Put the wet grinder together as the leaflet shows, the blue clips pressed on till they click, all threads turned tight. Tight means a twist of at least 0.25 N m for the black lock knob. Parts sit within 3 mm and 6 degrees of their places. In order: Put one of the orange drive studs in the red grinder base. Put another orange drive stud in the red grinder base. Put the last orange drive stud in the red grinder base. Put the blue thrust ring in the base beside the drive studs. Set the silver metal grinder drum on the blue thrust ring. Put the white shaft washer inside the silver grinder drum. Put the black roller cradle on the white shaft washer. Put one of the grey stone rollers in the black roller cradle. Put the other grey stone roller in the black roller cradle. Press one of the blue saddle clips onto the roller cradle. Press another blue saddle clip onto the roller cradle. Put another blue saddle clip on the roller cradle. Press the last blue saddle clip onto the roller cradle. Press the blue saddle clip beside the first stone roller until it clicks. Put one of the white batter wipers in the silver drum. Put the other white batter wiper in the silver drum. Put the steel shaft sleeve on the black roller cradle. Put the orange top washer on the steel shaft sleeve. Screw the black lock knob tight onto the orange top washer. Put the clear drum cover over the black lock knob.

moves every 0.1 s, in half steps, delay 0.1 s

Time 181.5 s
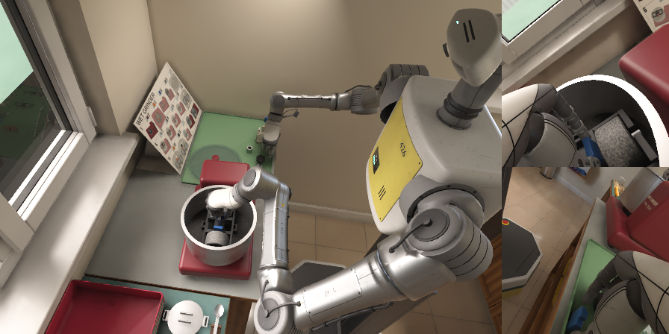C549 R546765503500600499474500403023t514523634i516578635m507547580r489544571e628688505 L496727395500600501600500494011t515469634i517431635m507451568r489454561e537694307

Lt504469488i505529488
L503498497t504469488
Lt505469488
Lt505469488i503530487
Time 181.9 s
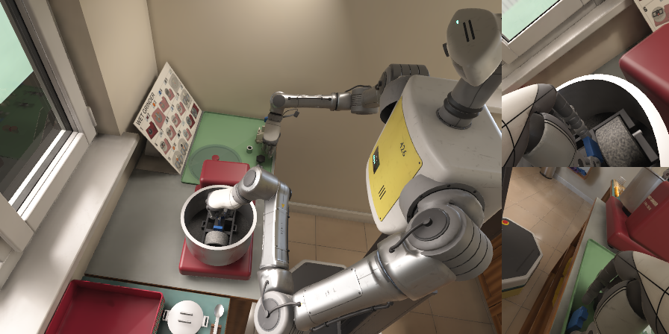C549 R546765503500600500474500403023t514523634i516578635m507547580r489544571e628688505 L496727394500600501600500494011t515469634i519431635m507451568r489454561e538694306

hold
hold
Rt500502500i500497500 L502494501t503482495i501518494
Rt501506500i500493500 L502492501502502501500t500498500i499502500
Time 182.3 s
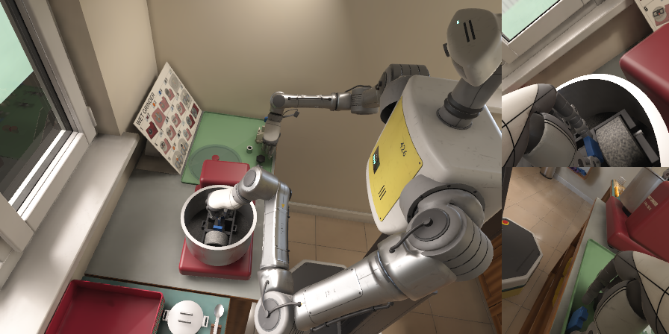C549 R546765502500600500474500403023t514523634i516578635m507547580r489544571e628688505 L496727394500600501600500494011t515469634i520431636m507451568r489454561e538694307

Rt501509500i500490500 Lt500501500i499500500
Rt502510501i500495500 L503494500502500501500i500499500
Rt500503500i500494500 Lt500500499
Rt500503499i501493498r500500499 L501494498i501499499
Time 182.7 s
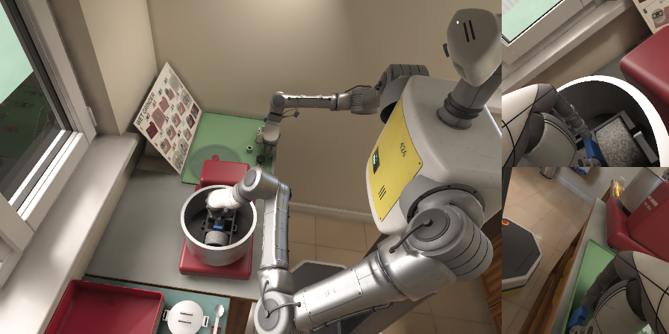C549 R546765502500600500474500403013t515530635i516572636m507547580r489544571e628688505 L496726395500600501600500494015t515471634i519429636m507451568r489454561e538694307

R501496498t500509497i502486496m500500497r500500497 L500480497t500504499i501496499
R501488498t501516495i503482494 L501464496501500498500t499508500i499492500m500501505r500502505
R500466497t501517495i502485495m500500496r500500497 L499456489511498496500i498493500m500501506r500501506
R499442492498502499500t502518495i503483495m500500497r500500497 L495458481523494493500t499504501i497496500m500500506r500501506
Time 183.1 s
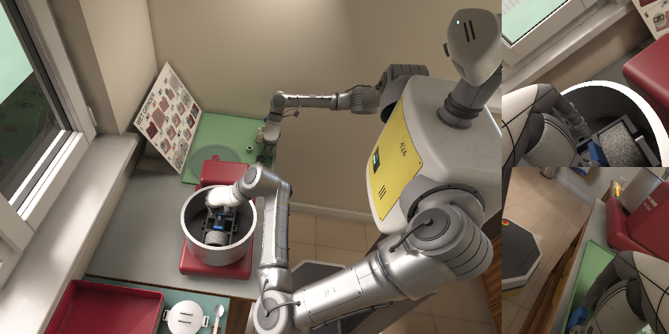C549 R546764503500600500474500403012t515530634i516569635m507547577r489544569e628688505 L496722395500600502600500494020t514475633i520424635m507452569r489455562e537693307

R489420473493508492500t502518495m500500497r500500497 L494466472533490491500t500500501m500500506r500501506e521508452
R473408450487516484500t502518495m500500497r500500497 L494474467539490490500t500499500m500500506
R460406432479526478500t501518495m500500497r500501497 L490480464540490489500m500501504
R455410422474532471500t501518495m500500497r500501497 L489482463540490489500r500500501
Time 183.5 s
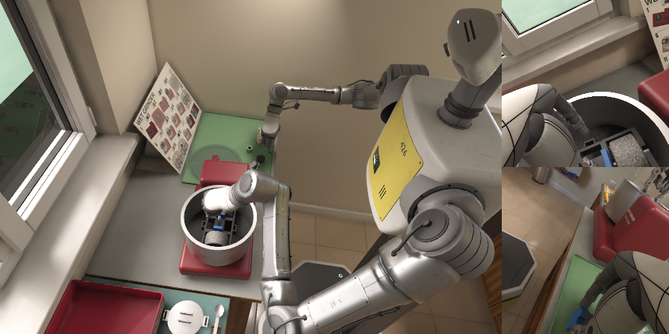C549 R544750497505600495468497405012t515530634i517569636m507548574r489544565e629685508 L495715391505597523600495499025t514478634i517421635m507453578r489456570e541695298

R452414420471536469500t501518495m500500497r500501497 L490482464540490489500m500500501
R451418417470536468500t502518495m500500497 L490484464542490490500
R451422411470536468500t502518495m500501497r500501498 L492486462542488490500e554512449
R450426409471536466500t502518495 L492488462542488490500
